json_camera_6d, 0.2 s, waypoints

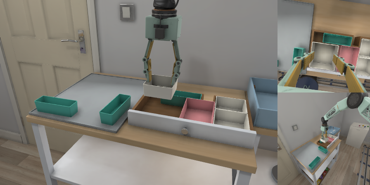R 92 -60 900, 0 90 43, 94 14 -30, 94. Base. Camera 493, -1 -90 -43
{"arm": {"position": [0.092, -0.060, 0.900], "rotation": [0.337, -0.406, 0.849, 0.941, 0.145, -0.305], "gripper": 0.094}, "base": [0.000, 0.000, 0.000]}

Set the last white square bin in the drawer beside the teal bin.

{"arm": {"position": [0.123, -0.049, 0.893], "rotation": [0.338, -0.409, 0.847, 0.941, 0.135, -0.311], "gripper": 0.094}, "base": [0.000, 0.000, 0.000]}
